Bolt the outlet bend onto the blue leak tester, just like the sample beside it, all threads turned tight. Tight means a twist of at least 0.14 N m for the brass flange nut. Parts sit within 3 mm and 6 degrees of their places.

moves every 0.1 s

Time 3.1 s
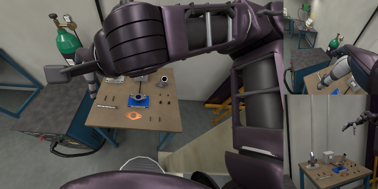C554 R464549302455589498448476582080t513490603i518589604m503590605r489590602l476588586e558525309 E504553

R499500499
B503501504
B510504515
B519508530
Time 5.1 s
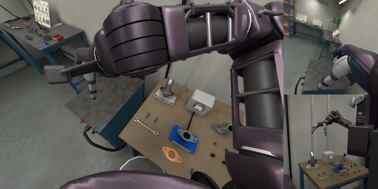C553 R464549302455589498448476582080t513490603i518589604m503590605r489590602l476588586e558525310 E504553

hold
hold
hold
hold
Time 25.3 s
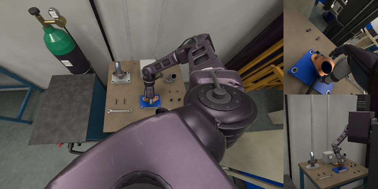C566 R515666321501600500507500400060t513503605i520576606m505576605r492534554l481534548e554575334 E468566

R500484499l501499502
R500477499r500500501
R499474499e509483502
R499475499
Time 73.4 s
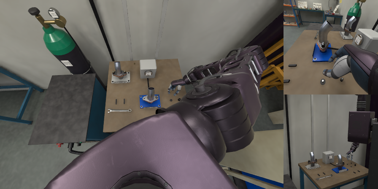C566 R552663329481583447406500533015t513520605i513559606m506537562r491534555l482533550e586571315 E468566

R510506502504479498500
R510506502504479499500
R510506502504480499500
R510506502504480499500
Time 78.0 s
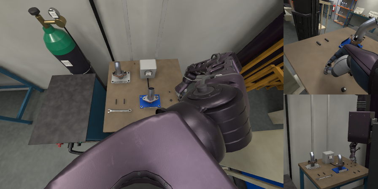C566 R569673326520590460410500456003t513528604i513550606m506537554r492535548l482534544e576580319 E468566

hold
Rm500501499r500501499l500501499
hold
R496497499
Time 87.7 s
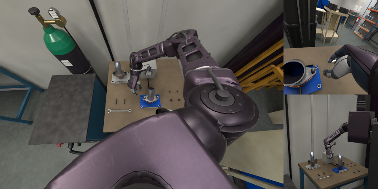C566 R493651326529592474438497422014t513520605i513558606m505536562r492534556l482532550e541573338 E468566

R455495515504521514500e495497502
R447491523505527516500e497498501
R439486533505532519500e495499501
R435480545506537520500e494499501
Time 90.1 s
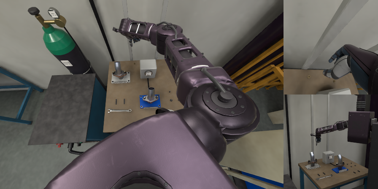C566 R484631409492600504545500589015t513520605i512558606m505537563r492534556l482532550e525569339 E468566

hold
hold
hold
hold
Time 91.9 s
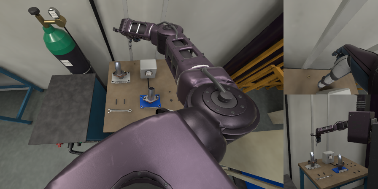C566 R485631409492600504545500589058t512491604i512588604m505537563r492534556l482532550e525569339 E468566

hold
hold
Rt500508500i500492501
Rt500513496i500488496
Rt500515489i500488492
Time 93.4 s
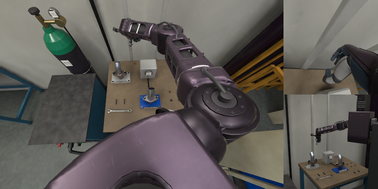C566 R485631409492600504545500589016t514518591i514558592m505537563r492534556l482532550e525569339 E468566

Rt500502500i499500500m500499500r499500500
Ri500501500m500499500r499500500
Rm500500501r500500501
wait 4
R500499499
Rr500500499
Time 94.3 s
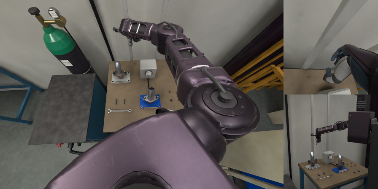C566 R485631409492600504545500589013t514521591i514558591m505536563r492533556l482532550e525569339 E468566

hold
R500499498
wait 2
R500501499
R500505499e499504500
R500511498e500509501
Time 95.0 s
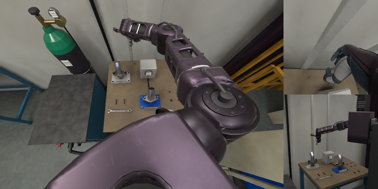C566 R485631409492600504545500590013t514521591i514558591m505536563r492533555l482532550e525569339 E468566

R500517498e500517500
R500522499e498522499
R500524499e497523499
R499522498e498522500
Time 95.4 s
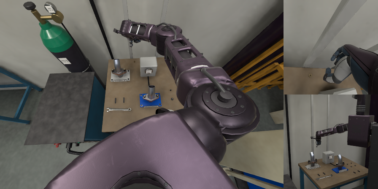C566 R485633409492600504545500589013t514521591i514558591m505536563r492533555l482532550e524570339 E468566

R499519498e500520500
R499517498e500519500
R500517498e500519500
R500516498e500517500
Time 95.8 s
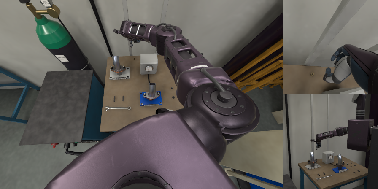C566 R485633409492600504545500589013t514521591i514558591m505536563r492533555l482532550e524570339 E468566

R500515499e500516501
R499517499e500518501
R499520499e500522500
R500521498e500523500
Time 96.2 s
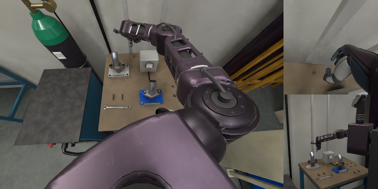C566 R485633409492600504545500589013t514521591i514558591m505536563r492533555l482532550e524569339 E468566

R500519498e500520500
R500517498e500518500
R500516499e500518500
R500516499e500518500
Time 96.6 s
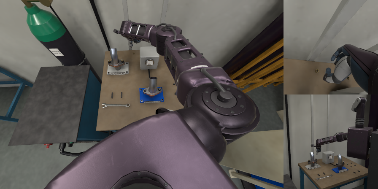C566 R485633409492600504545500589013t514521591i514558591m505536563r492533555l482532550e524570339 E468566

R500517499e500518500
R499517498e500518501
R499514498e502517501
R500507499e502511501
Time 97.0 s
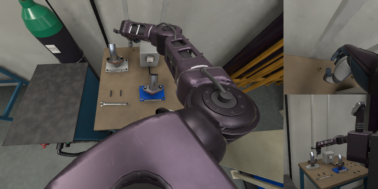C566 R485632409492600504545500589013t514521591i514558591m505536563r492533555l482532550e524569339 E468566

Re501505501
hold
hold
R499500498
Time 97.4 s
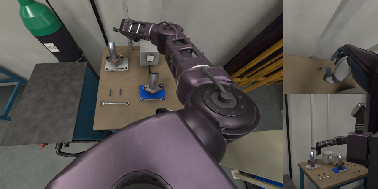C566 R485631409492600504545500589013t514521591i514558591m505536563r492533555l482532550e525569339 E468566

R499506499501502501500
R499512500502504503500
R498519500503507505500
R497523500503508505500
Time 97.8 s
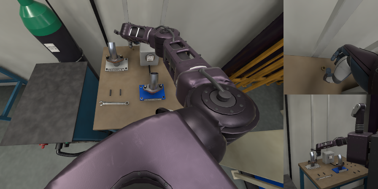C566 R484637409488599507551500586013t514521591i514558591m505536563r492533555l482532550e523572338 E468566

R498524500503506504500
R499522500502504503500
R500517499502502502500
R500511499
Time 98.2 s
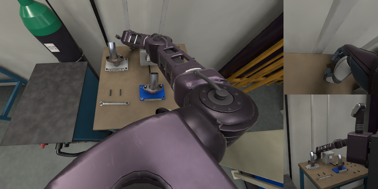C566 R484645410484598510555500584013t514521591i514558591m505536563r492533555l482532550e518577336 E468566

R499506499
hold
hold
hold
R500500500t501505500i501495500
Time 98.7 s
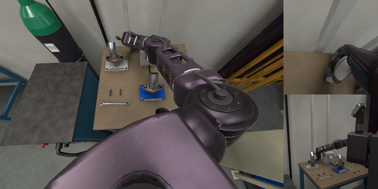C566 R484646410484598510555500584013t514521590i514558591m505536563r492533555l482532550e516578335 E468566

R500501500
R500501500i500495500
Ri500495500
Ri500495500
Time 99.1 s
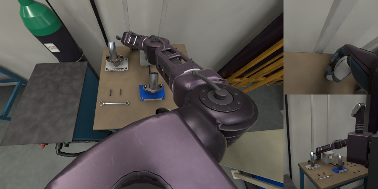C566 R484646411484598511555500584005t515526590i515551591m505536563r492533555l482532550e515578335 E468566

Rt499497500i500495500
Ri500497500
Rt500501499i500499499m500500499
Rt500505499i500498499m500500497r500500498l500500498
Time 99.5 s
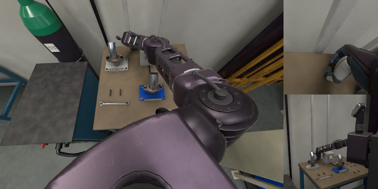C566 R484646411484598511555500584005t514525589i515548591m505536562r492533555l482532550e515578335 E468566

Rt500504499
Rt500503500i500497499m500500497r500500497l501500498
Rt501503500i501496499m500500497l501500498
Rr500500498
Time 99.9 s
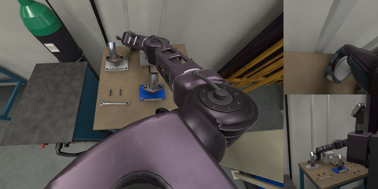C566 R484646411484598511555500584003t514526590i515548591m505537559r492533552l483532547e515578335 E468566

Rm500500497r500500498l500500498
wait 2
Rt500504499i500496498m500501498r500501498l500501499
hold
R500499499
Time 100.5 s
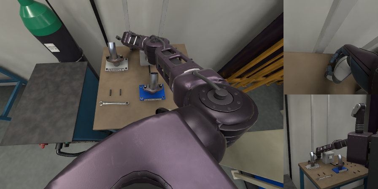C566 R484646411484598511555500584004t515526590i515548591m505537555r492534549l482533545e515578335 E468566

R500497499
R500494499
R499491499t500502499i500497498r499501499l500501499
R500489498i500497499m500500501r500501500l500501500
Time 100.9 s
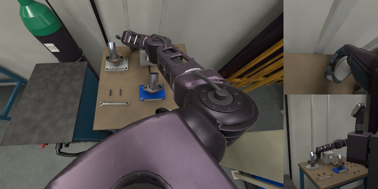C566 R484644411484598511555500584004t515526590i515548591m505538554r492534549l482534544e517577335 E468566

R500488498m500499502r500501501l500500501
R500489499
R500490499r500500501
hold
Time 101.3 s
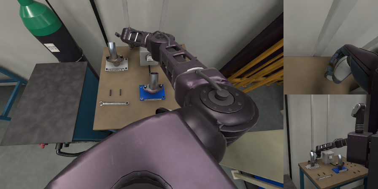C566 R484641411484598511555500584003t514526590i515548592m505537556r492535550l482534545e520575337 E468566

hold
hold
hold
R500496499e499494501
R500490499e499489501
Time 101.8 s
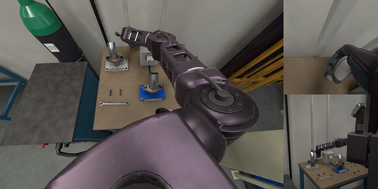C566 R484640411484598511555500584003t514526590i515548592m505537556r492535550l482534545e520575337 E468566

R500482499e499483500
R500477498e499478500
R500472498e501474501
R499468498e503472502
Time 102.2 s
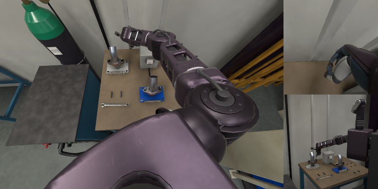C566 R484640411484598511555500584003t514526590i515548592m505537556r492535550l482534545e520573337 E468566

R500470498e502474501
R500472499e501475501
R500477499e499477500
R500478499e498478500
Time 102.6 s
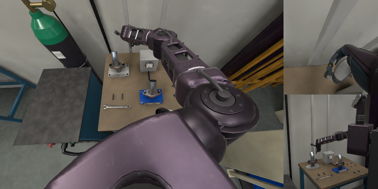C566 R484638411484598511555500584003t514526590i515548592m505537556r492535550l482534545e521573338 E468566

R499476498e499477500
R500474498e500476500
R500474498e500476500
R500475499e499476500
